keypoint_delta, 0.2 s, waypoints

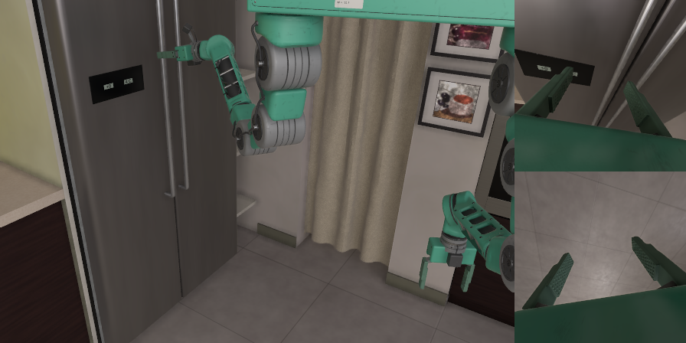R 529 813 971, 1 100 -1, 100 -1 -9, 104. L -302 314 1599, -78 17 61, 61 0 79, 89. Base. Camera 1683, 1 44 90, 100 -2 0

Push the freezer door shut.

R500500500 L500499501508500510491500487 B500500500
